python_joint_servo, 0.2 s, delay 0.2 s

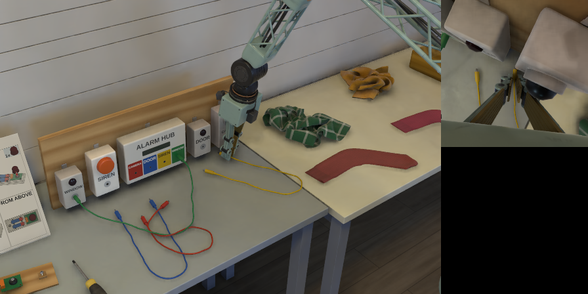R joints 74 55 97 0 16 -1, 278 -851 26, 6 -20 -98, -96 -29 0, 10. Torso joints 203. Camera 1257 413 1127, -50 -66 -56, -80 59 1
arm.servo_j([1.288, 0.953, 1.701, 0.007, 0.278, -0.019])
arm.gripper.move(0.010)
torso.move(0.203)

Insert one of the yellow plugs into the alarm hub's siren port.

arm.servo_j([1.276, 0.908, 1.742, -0.014, 0.284, 0.035])
arm.gripper.move(0.000)
